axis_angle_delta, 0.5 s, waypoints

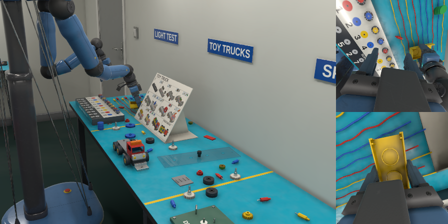R 553 81 54, 30 -7 -95, -23 -97 0, 67. L 396 219 201, 25 0 -97, 83 -51 22, 65. Base. Camera -191 -1847 668, 42 85 -31, 90 -44 1

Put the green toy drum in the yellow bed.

right position: 0.0 0.0 1.8; gripper: 5.7
left position: 14.8 2.6 -7.3; rotation: 0.24 -0.12 -0.96 33.3; gripper: 5.7
base: 0.0 0.0 0.0
